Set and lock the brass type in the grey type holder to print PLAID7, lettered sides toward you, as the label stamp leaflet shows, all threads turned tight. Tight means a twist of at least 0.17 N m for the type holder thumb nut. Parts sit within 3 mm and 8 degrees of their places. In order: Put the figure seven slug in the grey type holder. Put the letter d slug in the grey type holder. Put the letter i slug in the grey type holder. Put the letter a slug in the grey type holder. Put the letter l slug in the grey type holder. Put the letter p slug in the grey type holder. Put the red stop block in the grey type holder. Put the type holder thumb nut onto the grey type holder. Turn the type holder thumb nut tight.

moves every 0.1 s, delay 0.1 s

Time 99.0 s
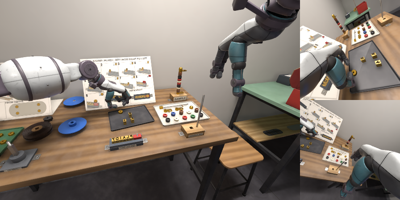C528 R558535349500600501502499600119t521486652i530630654m506630655e653527274 L459595409505600503416506445015t524467634i526418636m509445593e370534302

L500508500t500500499i500502499m500500499
Lt500501500i500500499m499500500
L500501500500500500500t500499500i500499500
hold
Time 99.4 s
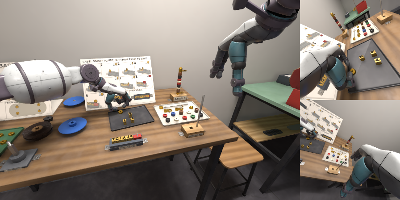C528 R558535349500600501502499600119t521486652i530630654m506630655e653527274 L459598409504600504417506445014t524467633i526419635m508445593e371536303

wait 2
L500501500
L499503500
L499505500
L499506500
L500506500
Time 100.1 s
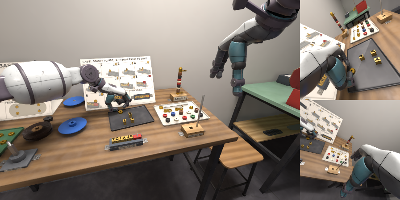C528 R558535349500600501502499600119t521486652i530630654m506630655e653527274 L459599409504600504417506445013t524465633i526418635m508445593e370537303

L500506500500499500500
L500507500
L500507500
L500506500
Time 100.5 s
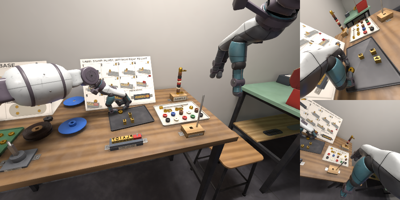C528 R558535349500600501502499600119t521486652i530630654m506630655e653527274 L459602409504600503417506445013t524465633i526418635m508445593e370538303

L500505501
L500504500
L500503500
L500502500
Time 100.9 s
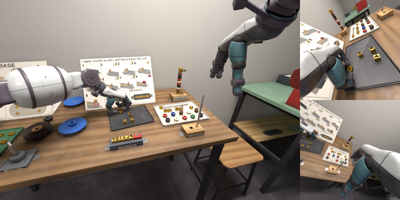C528 R558535349500600501502499600119t521486652i530630654m506630655e653527274 L458604409504600503417506445013t524465633i526418635m508445593e371539303

hold
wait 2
Lt500497500i500504500
Lt500495500i500505500
Lt500496500
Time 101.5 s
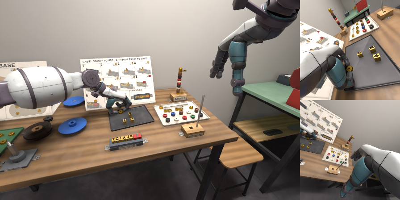C528 R558535349500600501502499600119t521486652i530630654m506630655e653527274 L459604409504600504417506445013t524465633i526419635m508445593e371540303

Lt501500500i500505500
Lt500501499i500502499m500500499
Lt501499498i501503498m501500497
Lt501495497i501504497m501501496
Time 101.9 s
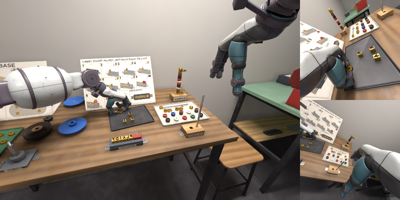C528 R558535349500600501502499600119t521486652i530630654m506630655e653527274 L459604409504600504417506445009t524463634i526423636m508445593e371540303

Lm500500496
L500495500t500494499i500505499m500500496
L500487500t500495499m500500496e501492501
L501477498500498500500i501505499m500500496e499486499
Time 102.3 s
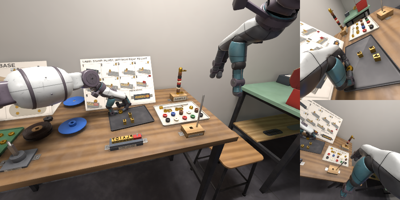C528 R558535349500600501502499600119t521486652i530630654m506630655e653527274 L459604409504600503417506445008t525462632i526423635m509445588e371540303

L503470495500494500500i501505498m500500496e496479495
L505473489500487501500
L509478483500480500500m500500496
L511487478500475500500
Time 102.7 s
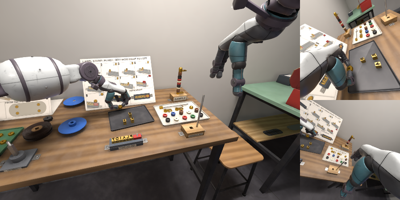C528 R558535349500600501502499600119t521486652i530630654m506630655e653527274 L459594407504600504422505437007t524462633i526423635m509445583e369532300

L511493477500474500500
L512498478500474500500m500499498e495493494
L512500478500474500500e498504499
L511501478500473501500
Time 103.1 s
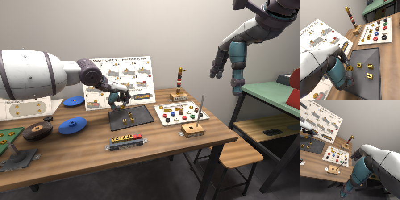C528 R558535349500600501502499600119t521486652i530630654m506630655e653527274 L464590398503600505449505414008t524462633i526423635m509445580e366523296

L513499475500470501500
L515499472500466501500
L517499470500463501500e524489519
L518501466499458501500e535486526
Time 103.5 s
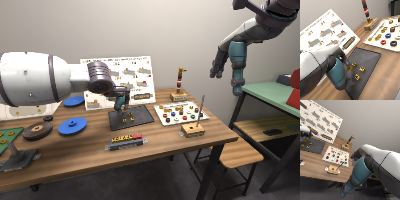C528 R558535349500600501502499600119t521486652i530630654m506630655e653527274 L469590388501600505489505401008t524462633i526423635m509444579e368523298

L520502463499454501500e546485532
L521503459499451502500e554490536
L522502458499449502500e563491537
L523502458498449502500e567476531
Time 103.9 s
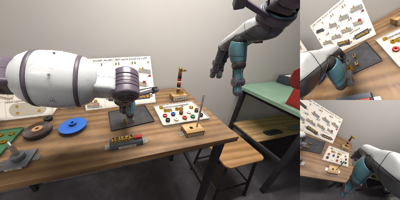C528 R558535349500600501502499600119t521486652i530630654m506630655e653527274 L477591373500600505550505414008t524462633i526423635m509444579e383518309

L522502460498452502500e570460522
L517501467497460503500e561456512
L513500475497469503500e548462505
L507501484497481502500e531474501
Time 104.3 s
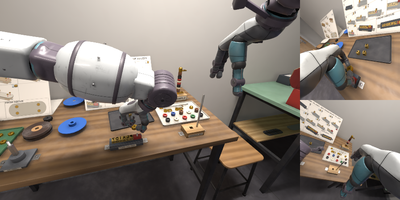C528 R558535349500600501502499600119t521486652i530630654m506630655e653527274 L485592357497600504593504462008t524462633i526423635m509444579e408506318

L504502491498490501500e518485500
L501502497498496500500e508494500
L501502499
hold
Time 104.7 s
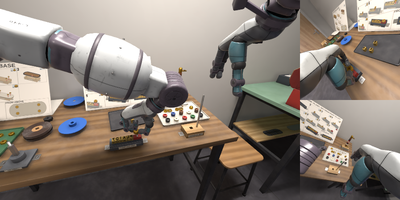C528 R558535349500600501502499600119t521486652i530630654m506630655e653527274 L487592353495600502598505480008t524462633i526423635m509444579e417499318

L501501500
hold
hold
hold
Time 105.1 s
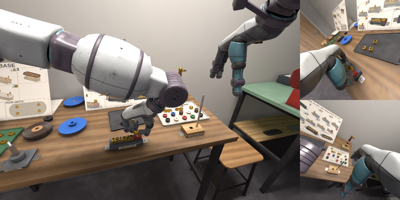C528 R558535349500600501502499600119t521486652i530630654m506630655e653527274 L487593353495600501598505480008t524462633i526423635m509444579e417499318

hold
L501501500500499500500
L502503500
L502504500
L501505500
L500506500
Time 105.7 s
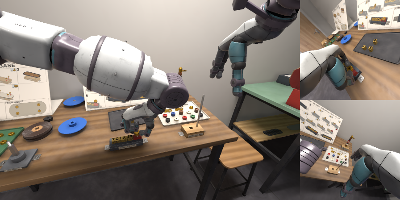C528 R558535349500600501502499600119t521486652i530630654m506630655e653527274 L488594353495600501598505481008t524462633i526423635m509444579e417500319

L500506500
L500504500
L500502500
hold
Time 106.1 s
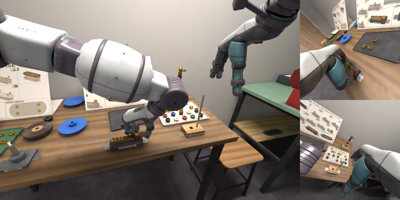C528 R558535349500600501502499600119t521486652i530630654m506630655e653527274 L488596353495600501598505481008t524462633i527424635m509444579e418501320

hold
L499501500500507499500
L499501501500515499500
L498500501500526500500e484492492
L497501501500535500500
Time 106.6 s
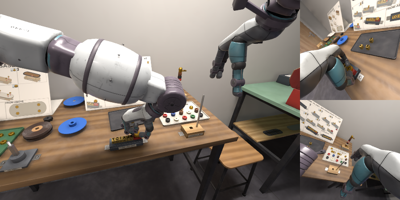C528 R558535349500600501502499600119t521486652i530630654m506630655e653527274 L487596353496600501595504468008t524462633i527424635m509444579e416501319

L498501502501545499500e464491483
L497501502501553499500
L498500502501557499500e442500472
L498500503500557499500e437506468
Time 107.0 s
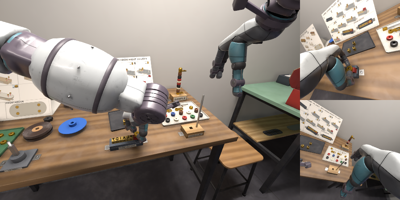C528 R558535349499600501502499600119t521486652i530630654m506630655e653527274 L487596354497600504554505416008t524462633i527424635m509444579e402498313

L499500503500556499500e436511465
L499500502501555498500e441514464
L500500502501549497500
L500500502500543498500e465509475
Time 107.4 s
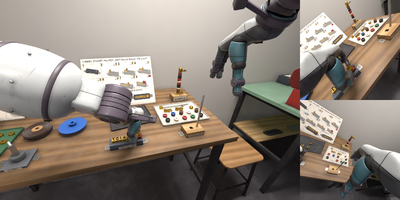C528 R558535349500600501502499600119t521486652i530630654m506630655e653527274 L487596355500600505479505402008t524462633i527424635m509444579e380500300

L500501501499539498500e479501481
L501500501499533498500e492488486
L500500501500527498500
L500500500500523499500
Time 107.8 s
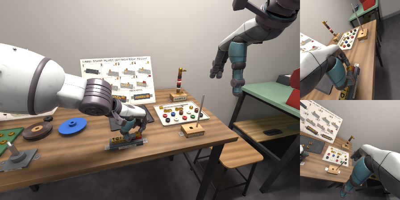C528 R558535349500600501502499600119t521486652i530630654m506630655e653527274 L487596356503600504434505425008t524462633i526423635m509444579e371499292

L500501501499522499500e494511500
L501501501499523499500t501496499i501506497e487530503
L501501501499524499500e483545505
L501500500500525499500
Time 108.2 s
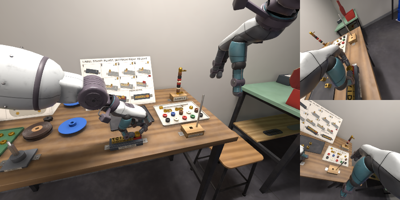C528 R558535349500600501502499600119t521486652i530630654m506630655e653527274 L488596356504600503413505450008t524462633i526423635m509444579e369502292

L501500500500526499500
L501500500499527499500
L501500499499531499500
L502501499500537500500e514530520
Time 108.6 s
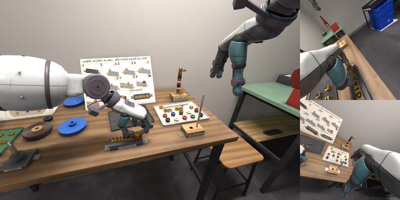C528 R558535349500600501502499600119t521486652i530630654m506630655e653527274 L488596356506600501401506485008t525462633i526423635m509444579e366519295

L502501499500541500500
L502501499500547500500e533521531
L502501498499553500500
L502501498500557501500e551511537
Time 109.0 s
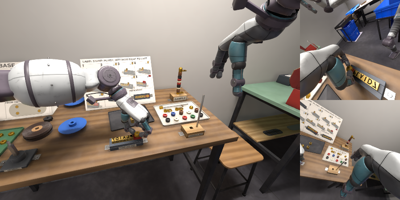C528 R558535349500600501502499600119t521486652i530630654m506630655e653527274 L489596356506600499411506545008t524462633i526423635m509444579e374530304

L502501498500557501500e555504535
L502500497500557502500e557494531
L501500497500557502500e555489526
L500500497501557503500e551487521
